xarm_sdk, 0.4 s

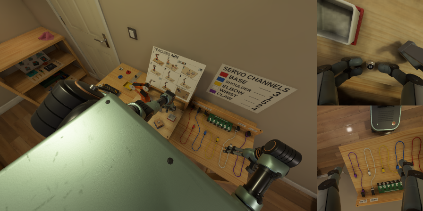R 433 -238 221, 0 0 -100, 0 100 0, 126, tips 0 -75 146, 12 74 147, -12 74 147. L 524 309 3, 11 5 -99, -43 90 0, 31, tips 0 25 129, 12 -23 131, -12 -23 130. Base. Camera 105 45 879, 38 34 -86, 66 -75 0
right.set_servo_cartesian([433.3, -238.0, 221.3, -179.9, -0.1, 180.0])
right.set_gripper_position(850)
right.move_thumb(0.0, -74.9, 145.6)
right.move_index(11.5, 73.7, 146.7)
right.move_middle(-11.5, 73.7, 146.7)
left.set_servo_cartesian([524.5, 308.7, 3.3, 179.9, 6.9, -154.3])
left.set_gripper_position(208)
left.move_thumb(0.0, 24.7, 129.3)
left.move_index(11.5, -23.4, 130.7)
left.move_middle(-11.5, -23.1, 130.3)
base.move(0.0, 0.0, 0.0)

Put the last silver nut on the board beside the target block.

right.set_servo_cartesian([433.0, -238.0, 221.3, -179.9, -0.1, 180.0])
right.move_middle(-11.5, 73.6, 146.8)
left.set_servo_cartesian([523.9, 308.4, 0.8, 179.9, 6.9, -154.3])
left.set_gripper_position(146)
left.move_thumb(0.0, 19.7, 129.3)
left.move_index(11.5, -18.1, 130.4)
left.move_middle(-11.5, -18.1, 130.3)
base.move(0.0, 0.1, 0.0)
